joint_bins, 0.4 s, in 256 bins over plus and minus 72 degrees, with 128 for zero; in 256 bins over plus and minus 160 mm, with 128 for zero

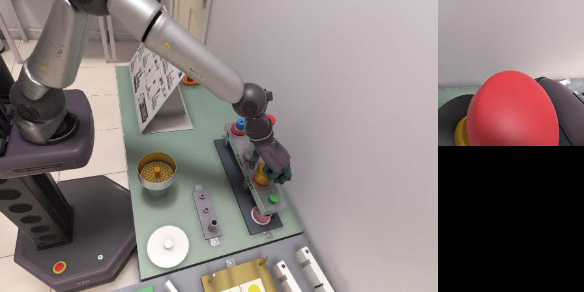R joints 21 32 -9 83 -10 31 23, 604 -289 941, -1 1 -100, 73 -68 -2, 61, tips 14 8 124, 23 84 126, 6 84 125, -9 40 60, -22 40 55. Torso joints 585. Base. Camera 258 -582 1476, 34 56 -75, 93 -31 19

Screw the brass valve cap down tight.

175 147 186 110 144 154 33 168 128 130 128 128 126 128 128 127 128 128 128 129 128 128 129 129 128 128 128
